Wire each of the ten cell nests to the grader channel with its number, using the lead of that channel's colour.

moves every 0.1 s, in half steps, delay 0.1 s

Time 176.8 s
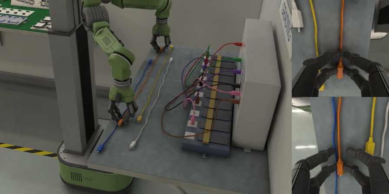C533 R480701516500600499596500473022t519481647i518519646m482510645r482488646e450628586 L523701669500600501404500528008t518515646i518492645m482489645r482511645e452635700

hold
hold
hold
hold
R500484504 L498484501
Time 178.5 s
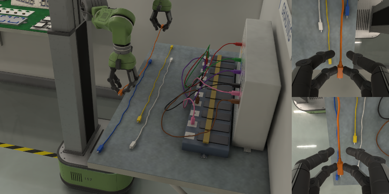C533 R481668518500600499596500473022t519481647i518519646m482510645r482488646e449617588 L522668667500600501404500528022t518519647i518481647m482489645r482511645e456628699

R500500500
hold
hold
B502501500
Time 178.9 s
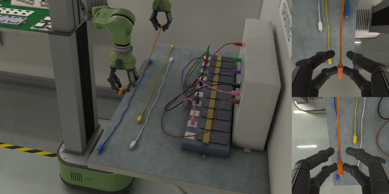C533 R481668518500600499596500473022t519481647i518519646m482510645r482488646e449617588 L522668667500600501404500528022t518519647i518481647m482489645r482511645e456628699

B511502500
B525503500
B537504500
B542505500
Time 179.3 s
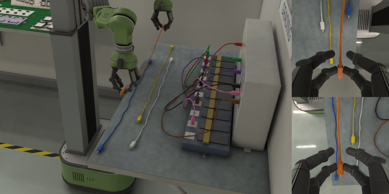C533 R483668518501600499596499473022t519481647i518519646m482510645r482488646e454617588 L525667667501600500404501528022t518519647i518481647m482489645r482511645e461628698

B538505500
B527504500
B512501500
hold
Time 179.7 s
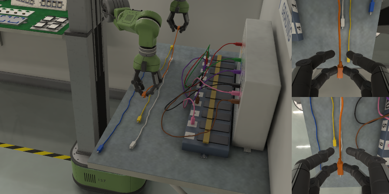C533 R504669515499600499596501473022t519481647i518519646m482510645r482488646e470617586 L545669664499600501404499528022t518519647i518481647m482489645r482511645e477628696

hold
hold
hold
hold
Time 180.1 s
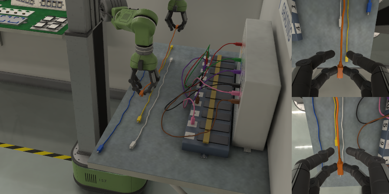C533 R499668516501600499596499473022t519481647i518519646m482510645r482488646e470617586 L541667665501600500404501528022t518519647i518481647m482489645r482511645e476628697

hold
hold
hold
hold
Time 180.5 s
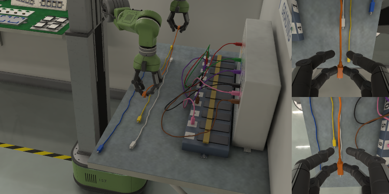C533 R502668515499600499596500473022t519481647i518519646m482510645r482488646e470617585 L544668664500600501404500528022t518519647i518481647m482489645r482511645e477628696

hold
hold
hold
hold
